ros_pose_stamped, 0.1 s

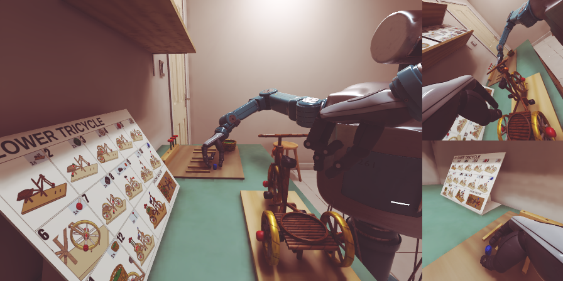R 381 -497 829, 29 50 -82, 87 -50 0, 16, tips 15 25 124, 15 69 125, 6 43 74. L 577 -65 996, 0 -26 -97, 26 93 -25, 0, tips 15 -37 124, 16 -57 126, 6 -44 74. Base. Camera 923 10 1121, -69 -67 -25, -69 72 -1
right_pose: {position: {x: 0.3812, y: -0.4969, z: 0.8289}, orientation: {x: -0.825, y: -0.478, z: -0.262, w: 0.150}}
right_gripper: {position: 0.0164}
right_thumb: {thumb_x: 0.0154, thumb_y: 0.0248, thumb_z: 0.1240}
right_index: {index_x: 0.0153, index_y: 0.0689, index_z: 0.1254}
right_middle: {middle_x: 0.0064, middle_y: 0.0434, middle_z: 0.0740}
left_pose: {position: {x: 0.5771, y: -0.0654, z: 0.9957}, orientation: {x: 0.128, y: 0.983, z: -0.128, w: 0.019}}
left_gripper: {position: 0.0000}
left_thumb: {thumb_x: 0.0154, thumb_y: -0.0368, thumb_z: 0.1242}
left_index: {index_x: 0.0159, index_y: -0.0565, index_z: 0.1259}
left_middle: {middle_x: 0.0062, middle_y: -0.0435, middle_z: 0.0742}
base: {forward: 0.0000, left: 0.0000, turn_left: 0.000}

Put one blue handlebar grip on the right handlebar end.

right_pose: {position: {x: 0.3811, y: -0.4970, z: 0.8290}, orientation: {x: -0.825, y: -0.477, z: -0.262, w: 0.150}}
right_gripper: {position: 0.0106}
right_thumb: {thumb_x: 0.0154, thumb_y: 0.0288, thumb_z: 0.1240}
right_index: {index_x: 0.0153, index_y: 0.0639, index_z: 0.1254}
right_middle: {middle_x: 0.0063, middle_y: 0.0437, middle_z: 0.0740}
left_thumb: {thumb_x: 0.0153, thumb_y: -0.0369, thumb_z: 0.1242}
left_index: {index_x: 0.0154, index_y: -0.0565, index_z: 0.1253}
left_middle: {middle_x: 0.0062, middle_y: -0.0436, middle_z: 0.0736}
base: {forward: 0.0001, left: 0.0001, turn_left: 0.000}
